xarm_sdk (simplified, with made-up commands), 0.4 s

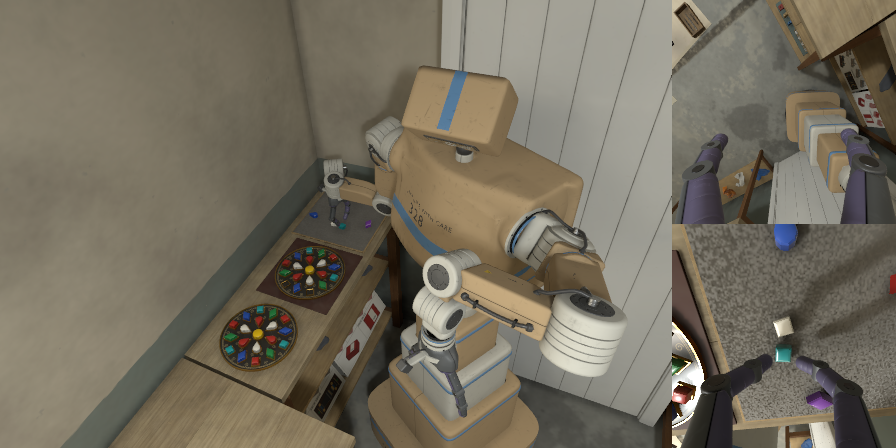R 43 -585 807, 1 1 -100, -94 -35 -1, 26, tips 0 -21 146, 0 21 147. L 313 264 1110, 0 0 -100, 0 -100 0, 126, tips 0 75 146, 0 -74 147. Base. Camera 662 647 2001, -33 -68 -66, -84 52 -12
right.set_servo_cartesian([43.3, -585.1, 806.8, -179.6, 0.2, -69.4])
right.set_gripper_position(177)
right.move_thumb(0.0, -21.4, 146.1)
right.move_index(0.0, 21.5, 146.6)
left.set_servo_cartesian([312.6, 263.9, 1110.0, 180.0, 0.1, 0.1])
left.set_gripper_position(850)
left.move_thumb(0.0, 74.6, 146.0)
left.move_index(0.0, -74.0, 146.6)
base.move(0.0, 0.0, 0.0)

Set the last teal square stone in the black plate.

right.set_servo_cartesian([43.4, -584.1, 790.3, -180.0, 0.0, -69.4])
right.set_gripper_position(178)
right.move_index(0.0, 21.6, 146.5)
left.set_servo_cartesian([312.5, 263.9, 1110.1, 179.9, 0.0, 0.1])
